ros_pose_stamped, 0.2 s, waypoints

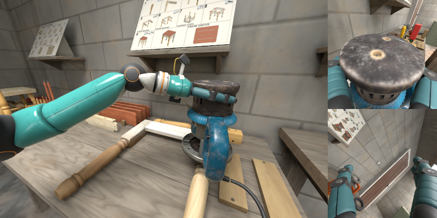R 464 -518 1156, 89 -20 41, -45 -47 76, 126, tips 0 -75 146, 12 74 147, -12 74 147. L 515 205 958, 76 -61 -22, -61 -79 6, 101, tips 0 58 145, 12 -59 146, -12 -60 147. Base. Head 46 20. Camera 173 68 1037, 65 68 -34, 72 -70 0
right_pose: {position: {x: 0.4635, y: -0.5185, z: 1.1560}, orientation: {x: 0.506, y: 0.202, z: 0.692, w: 0.472}}
right_gripper: {position: 0.1261}
right_thumb: {thumb_x: 0.0000, thumb_y: -0.0749, thumb_z: 0.1456}
right_index: {index_x: 0.0115, index_y: 0.0737, index_z: 0.1467}
right_middle: {middle_x: -0.0115, middle_y: 0.0737, middle_z: 0.1467}
left_pose: {position: {x: 0.5152, y: 0.2048, z: 0.9575}, orientation: {x: 0.745, y: -0.235, z: 0.583, w: 0.223}}
left_gripper: {position: 0.1010}
left_thumb: {thumb_x: 0.0000, thumb_y: 0.0584, thumb_z: 0.1453}
left_index: {index_x: 0.0115, index_y: -0.0590, index_z: 0.1457}
left_middle: {middle_x: -0.0115, middle_y: -0.0605, middle_z: 0.1465}
base: {forward: 0.0000, left: 0.0000, turn_left: 0.000}
head: {pan: 0.801, tilt: 0.344}

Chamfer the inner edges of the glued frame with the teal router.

right_pose: {position: {x: 0.4614, y: -0.5194, z: 1.1567}, orientation: {x: 0.506, y: 0.202, z: 0.693, w: 0.472}}
right_index: {index_x: 0.0115, index_y: 0.0736, index_z: 0.1468}
right_middle: {middle_x: -0.0115, middle_y: 0.0736, middle_z: 0.1468}
left_pose: {position: {x: 0.5227, y: 0.1868, z: 0.9696}, orientation: {x: 0.744, y: -0.238, z: 0.580, w: 0.231}}
left_gripper: {position: 0.0858}
left_thumb: {thumb_x: 0.0000, thumb_y: 0.0253, thumb_z: 0.1447}
left_index: {index_x: 0.0115, index_y: -0.0324, index_z: 0.1470}
left_middle: {middle_x: -0.0115, middle_y: -0.0327, middle_z: 0.1477}
base: {forward: 0.0002, left: 0.0000, turn_left: 0.000}
